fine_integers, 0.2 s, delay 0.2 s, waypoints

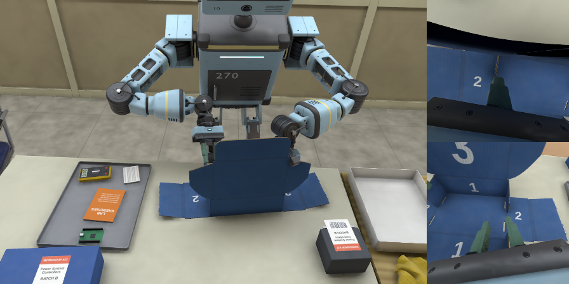R 476 -122 109, 79 13 -60, 30 -93 19, 30. L 575 111 89, 20 0 -98, 1 -100 0, 0. Base. Camera 1419 -144 934, -78 2 -62, 2 100 1
47637,-12175,10924,27252,5645,13883,3047,57495,11110,8860,-31255,-101,-3125,0,0,0,0

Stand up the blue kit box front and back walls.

45510,-14415,10590,25760,1247,18745,3047,57546,11179,8234,-31258,-115,-3023,11,-1,7,0
